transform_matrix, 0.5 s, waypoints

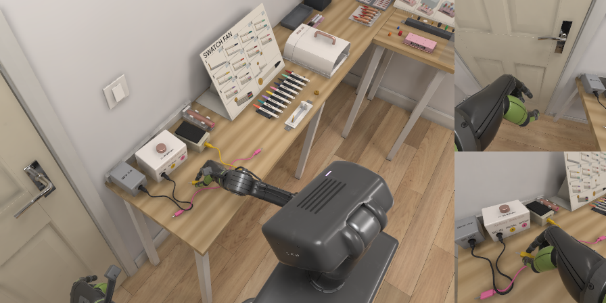R 503 -210 56, 47 38 -80, 63 -78 0, 1, tips 16 35 125, 16 57 126, 7 45 63, -10 43 56, -22 41 51. L 460 221 184, 28 -53 -80, -88 -48 0, 17, tips 15 -24 124, 15 -69 126, 6 -44 74, -10 -40 66, -21 -39 59. Base. Camera 37 284 1119, 35 -49 -80, -81 -59 1
right matrix: 0.621 0.627 0.471 0.503 0.500 -0.779 0.378 -0.210 0.604 0.001 -0.797 0.056; gripper: 0.001; thumb: 0.016 0.035 0.125; index: 0.016 0.057 0.126; middle: 0.007 0.045 0.063; ring: -0.010 0.043 0.056; little: -0.022 0.041 0.051
left matrix: 0.383 -0.879 0.284 0.460 -0.702 -0.476 -0.530 0.221 0.601 0.003 -0.799 0.184; gripper: 0.017; thumb: 0.015 -0.024 0.124; index: 0.015 -0.069 0.126; middle: 0.006 -0.044 0.074; ring: -0.010 -0.040 0.066; little: -0.021 -0.039 0.059
base: 0.000 0.000 0.000

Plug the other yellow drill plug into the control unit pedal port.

right matrix: 0.761 0.303 0.574 0.532 0.240 -0.953 0.185 -0.210 0.603 -0.003 -0.798 0.053; gripper: 0.000; thumb: 0.017 0.043 0.123; index: 0.018 0.049 0.123; ring: -0.011 0.043 0.056; little: -0.021 0.041 0.051
left matrix: 0.383 -0.879 0.284 0.460 -0.702 -0.476 -0.530 0.222 0.601 0.004 -0.799 0.183; ring: -0.010 -0.040 0.065; little: -0.022 -0.039 0.059
